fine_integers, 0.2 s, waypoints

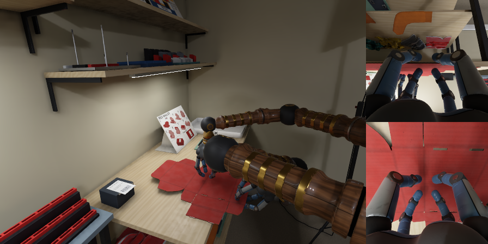R 789 -232 841, 1 0 -100, -85 52 -1, 43, tips 0 -31 179, 31 0 179, 0 31 179, -31 0 178. L 564 -168 812, 69 16 -71, -65 57 -50, 42, tips 0 31 179, 32 0 179, 0 -31 179, -31 0 179. Base. Camera 271 629 1439, 60 -75 -29, -79 -61 -4
78935,-23207,84069,-15303,27341,-123,4280,0,-3136,17884,3092,24,17861,3,3104,17852,-3074,-3,17834,56383,-16762,81173,-11570,20743,-2664,4247,0,3100,17901,3155,25,17917,-37,-3107,17862,-3114,-33,17865,0,0,0

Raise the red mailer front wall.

77484,-23150,81863,-15346,27412,25,4306,0,-3083,17812,3148,50,17858,4,3145,17855,-3131,-32,17837,56455,-16746,81119,-11582,20737,-2657,4211,0,3039,17900,3141,31,17920,-31,-3015,17852,-3108,-23,17858,6,7,-1
